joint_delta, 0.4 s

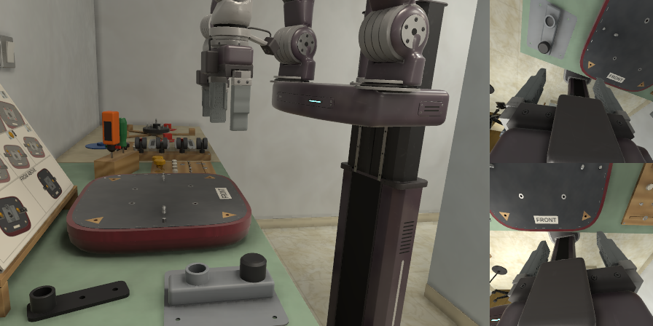R joints -7 -1 39 120 0 22 7, 315 -158 1053, 0 0 -100, 0 -100 0, 94. L joints -2 18 18 111 0 33 2, 406 175 1081, 0 0 -100, 0 -100 0, 94. Torso joints 829. Base. Camera 641 777 1156, -40 -89 -23, -91 40 4

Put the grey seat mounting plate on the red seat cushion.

R672489492509499509330500 L566599541448498410391480 B500500500
